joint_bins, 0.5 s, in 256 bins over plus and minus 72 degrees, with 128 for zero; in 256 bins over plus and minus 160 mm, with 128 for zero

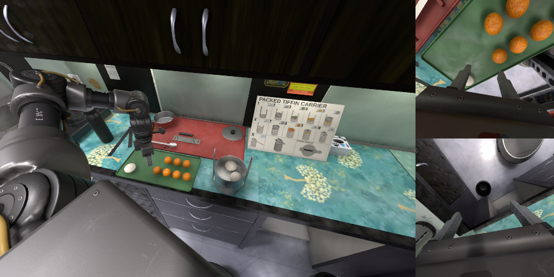R joints -5 132 -6 120 -57 30 128, 355 -524 327, 0 0 -100, 0 100 0, 110. L joints 110 74 -133 112 -74 -3 -84, 347 531 91, -12 7 -99, -50 -87 0, 60. Torso joints 803. Base. Head 33 44. Camera 119 44 663, 61 39 -69, 54 -84 0

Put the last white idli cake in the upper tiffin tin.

128 128 128 128 128 128 128 255 123 141 128 117 126 119 90 139 128 128 128 128 128 128
